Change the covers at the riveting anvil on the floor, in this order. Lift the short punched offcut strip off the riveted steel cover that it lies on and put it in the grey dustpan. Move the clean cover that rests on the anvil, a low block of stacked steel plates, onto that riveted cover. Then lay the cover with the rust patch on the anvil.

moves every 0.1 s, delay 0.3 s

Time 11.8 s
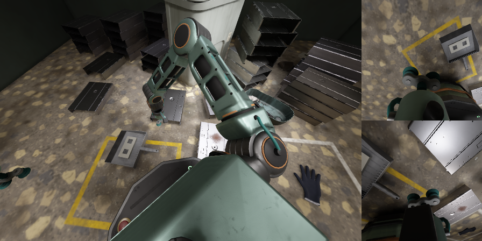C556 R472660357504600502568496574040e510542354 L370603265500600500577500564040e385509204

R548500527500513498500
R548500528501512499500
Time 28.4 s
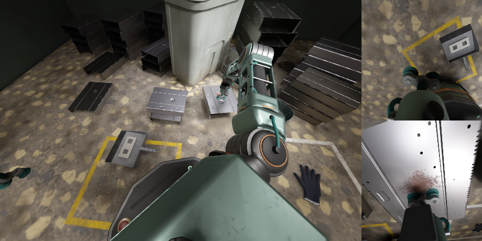C556 R577672418501600500600499509000e568562362 L370603265500600499577500564040e385509203

R500504500
hold
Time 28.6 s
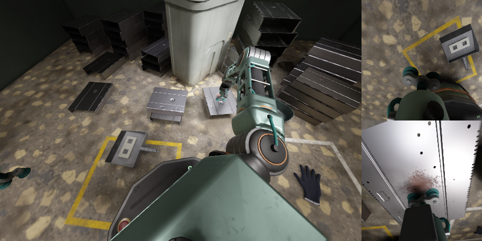C556 R577676418500600500600500509000e568565363 L370603265500600499577500564040e385509203

R500504500500500500530
hold
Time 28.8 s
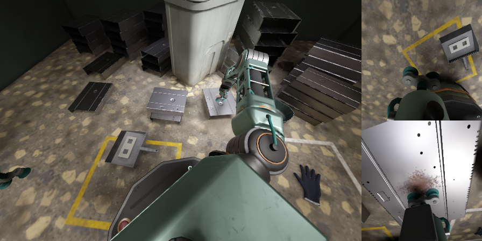C556 R577677418500600500600500509000e568567363 L370603265500600500577500564040e385509204

hold
hold
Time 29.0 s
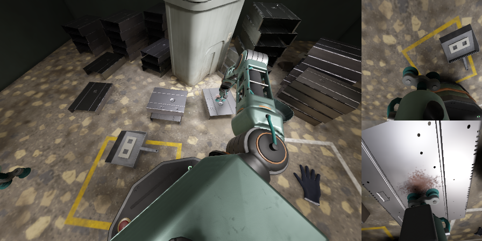C556 R577677419500600499600500509000e568568363 L370604265500600500577500564040e385509204

hold
hold
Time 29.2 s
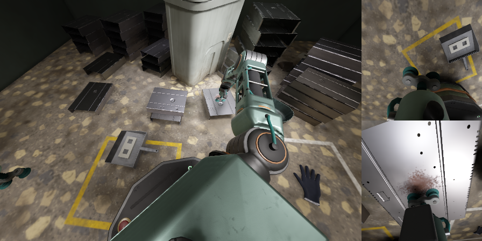C556 R577677419501600499600500509040e567568363 L371604265500600500577500564040e385509204

hold
hold
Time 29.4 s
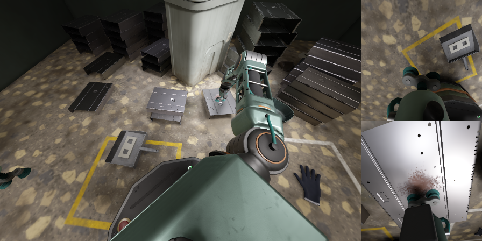C556 R577678419500600499600500509040e567569363 L370603265500600500577500564040e385509204

R500492500
R500482500
R500472498
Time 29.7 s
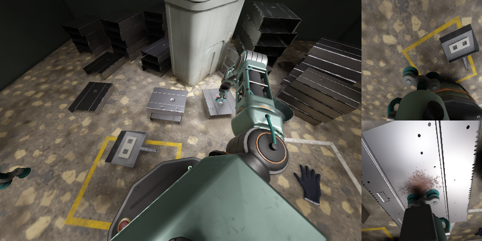C556 R577678419500600500600500509040e568569363 L370603265500600500577500564040e385509204

R499466494
R497460486
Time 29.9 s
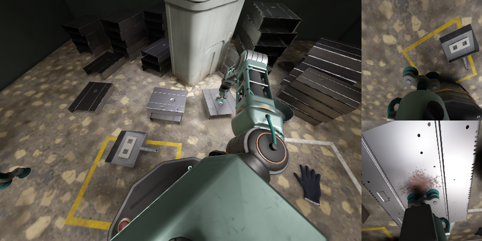C556 R577677418500600499600500509040e568567363 L370603265500600499577500564040e385509203

R495458477500500500500e515453484
R493462468
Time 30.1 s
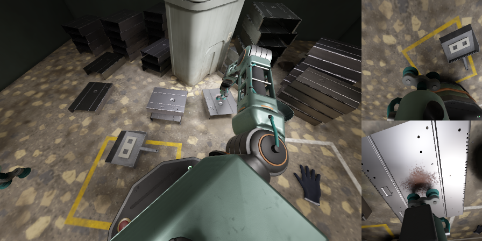C556 R577671418500600500600500509040e569562362 L370603265500600499577500564040e385509204

R491468461
R490470459
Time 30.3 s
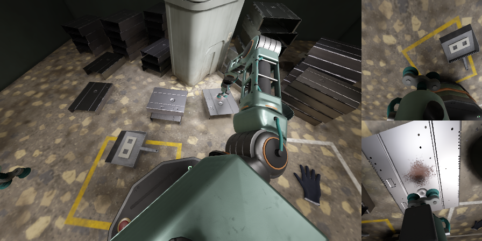C556 R576663416500600500600500510040e571553360 L370603265500600499577500564040e385509204

R490471459
R492475463499501500500
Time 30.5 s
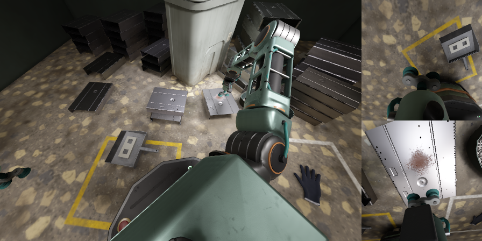C556 R575654409500600501600500510040e575542356 L370603265500600500577500564040e385509204

R493480470
R495485477
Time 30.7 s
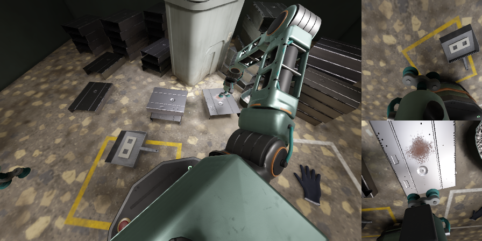C556 R573648400500600501600500510040e578533351 L370603265500600499577500564040e385509204

R496489483e496484491
R498494491
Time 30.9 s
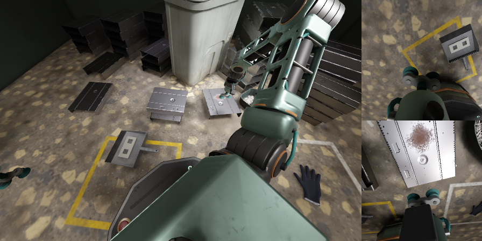C556 R571642392500600501600500510040e580526346 L370603265500600500577500564040e385509204

hold
hold
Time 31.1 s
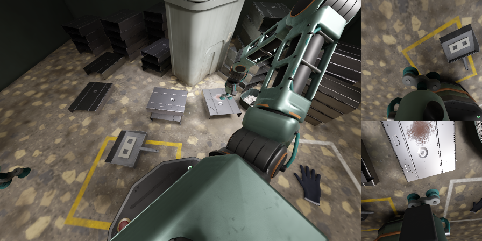C556 R570639387500600501600500509040e580522342 L370603265500600500577500564040e385509204

hold
hold
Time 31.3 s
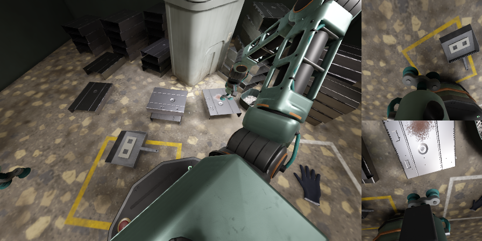C556 R570637384500600500600500509040e579520341 L370603265500600500577500564040e385509204

hold
hold
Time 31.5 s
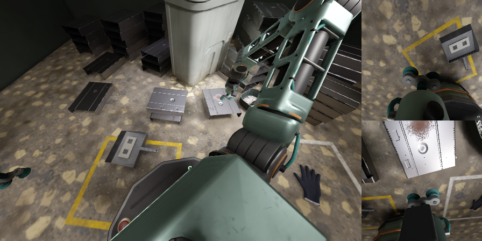C556 R570637384500600500600500509040e579520341 L370603265500600500577500564040e385509204

hold
hold
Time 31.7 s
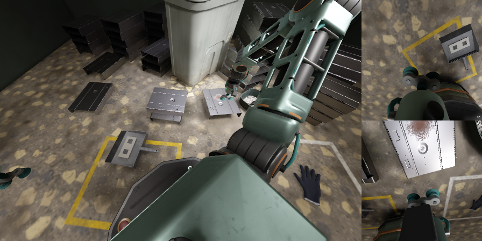C556 R570637384500600500600500509040e579520341 L370603265500600500577500564040e385509204

hold
hold
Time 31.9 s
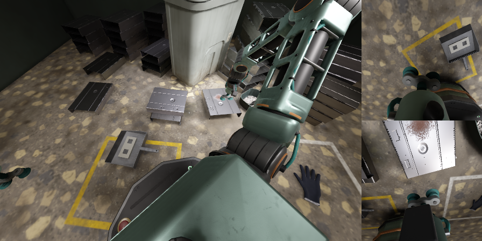C556 R570637384500600500600500509040e579520341 L370603265500600500577500564040e385509204

hold
hold
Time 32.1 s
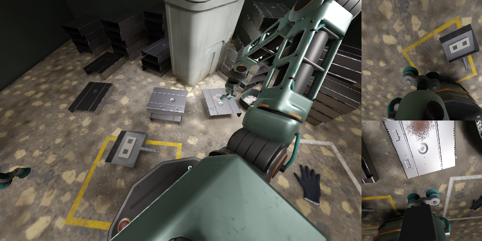C556 R570637384500600500600500509040e579520341 L370603265500600500577500564040e385509204

done
